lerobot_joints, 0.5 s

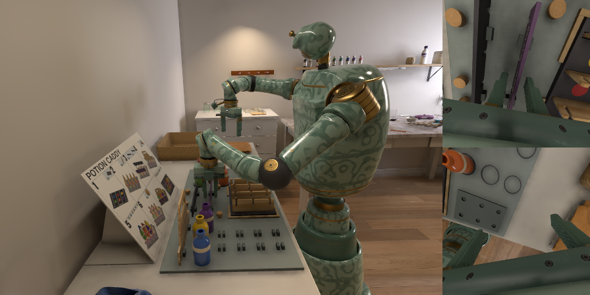R joints 107 53 -95 122 130 -108 69, 414 -214 205, 0 0 -100, 57 -82 0, 110. L joints 60 21 -59 87 98 -126 6, 511 116 44, 0 0 -100, -100 1 0, 28. Torso joints 308. Base. Camera 470 970 496, -1 -95 -30, -100 1 -3
{"right_j1.pos": 106.7, "right_j2.pos": 52.8, "right_j3.pos": -94.6, "right_j4.pos": 122.1, "right_j5.pos": 129.6, "right_j6.pos": -108.0, "right_j7.pos": 68.8, "right_grip.pos": 100, "left_j1.pos": 60.3, "left_j2.pos": 20.8, "left_j3.pos": -58.6, "left_j4.pos": 87.0, "left_j5.pos": 98.1, "left_j6.pos": -126.3, "left_j7.pos": 6.4, "left_grip.pos": 26, "t1.pos": 307.6, "forward.pos": 0.0, "left.pos": 0.0, "turn_left.pos": 0.0}

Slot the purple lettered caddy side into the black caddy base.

{"right_j1.pos": 106.7, "right_j2.pos": 52.8, "right_j3.pos": -94.6, "right_j4.pos": 122.1, "right_j5.pos": 129.6, "right_j6.pos": -107.9, "right_j7.pos": 68.7, "right_grip.pos": 100, "left_j1.pos": 60.2, "left_j2.pos": 20.8, "left_j3.pos": -58.5, "left_j4.pos": 86.9, "left_j5.pos": 97.9, "left_j6.pos": -126.2, "left_j7.pos": 6.2, "left_grip.pos": 6, "t1.pos": 307.6, "forward.pos": 0.2, "left.pos": -0.2, "turn_left.pos": 0.0}
